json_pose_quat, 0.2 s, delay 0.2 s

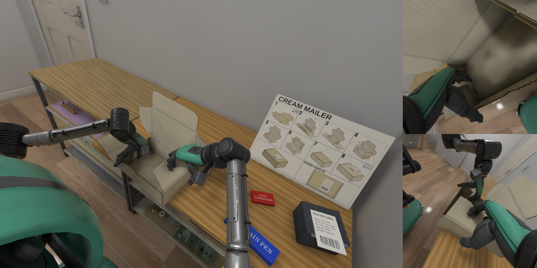R 432 -115 875, 1 15 -99, 5 99 15, 60, tips 15 9 125, 24 84 125, 6 85 126, -10 40 66, -21 39 60. L 415 103 807, -26 27 -93, -96 -2 26, 93, tips 13 12 122, 20 -86 129, 8 -106 124, -16 -101 121, -28 -99 105. Base. Camera 103 -330 1354, 70 36 -62, 55 -82 14
{"right": {"position": [0.432, -0.115, 0.875], "rotation": [0.003, 0.027, 0.997, 0.075], "gripper": 0.060, "thumb": [0.015, 0.009, 0.125], "index": [0.024, 0.084, 0.125], "middle": [0.006, 0.085, 0.126], "ring": [-0.010, 0.040, 0.066], "little": [-0.021, 0.039, 0.060]}, "left": {"position": [0.415, 0.103, 0.807], "rotation": [0.005, -0.689, 0.699, 0.192], "gripper": 0.093, "thumb": [0.013, 0.012, 0.122], "index": [0.020, -0.086, 0.129], "middle": [0.008, -0.106, 0.124], "ring": [-0.016, -0.101, 0.121], "little": [-0.028, -0.099, 0.105]}, "base": [0.000, 0.000, 0.000]}

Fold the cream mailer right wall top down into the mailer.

{"right": {"position": [0.433, -0.099, 0.864], "rotation": [0.001, 0.027, 0.998, 0.055], "gripper": 0.062, "thumb": [0.015, 0.010, 0.125], "middle": [0.006, 0.088, 0.126]}, "left": {"position": [0.415, 0.103, 0.806], "rotation": [0.004, -0.688, 0.699, 0.195], "thumb": [0.014, 0.012, 0.122], "middle": [0.006, -0.105, 0.125], "ring": [-0.015, -0.101, 0.121]}}
